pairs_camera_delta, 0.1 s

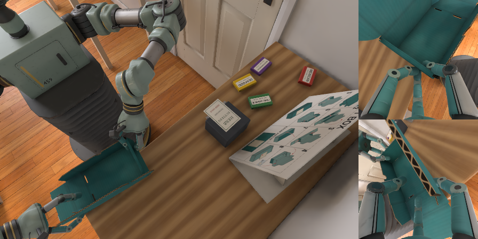R -318 260 689, 73 -22 65, -27 78 57, 55, tips 0 -36 146, 28 19 145, -31 18 147. L -151 91 746, -10 81 58, -99 -6 -9, 9, tips 0 18 146, -1 -8 142, -10 -8 147. Base. Camera 804, -7 -42 -90

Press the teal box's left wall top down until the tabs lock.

R: position x=+11 y=+5 z=+3 rotation rx=-0.2 ry=-0.1 rz=-0.4 grip=+3 thumb thumb_x=+0 thumb_y=+1 thumb_z=+1 index index_x=+5 index_y=-1 index_z=+2 middle middle_x=+0 middle_y=-1 middle_z=+0 | L: position x=-30 y=+46 z=-6 rotation rx=-5.2 ry=+11.1 rz=+21.8 grip=+6 thumb thumb_x=+0 thumb_y=-22 thumb_z=-12 index index_x=-14 index_y=+18 index_z=-15 middle middle_x=+31 middle_y=+19 middle_z=-25 | base forward=+0 left=+0 turn_left=+0.0
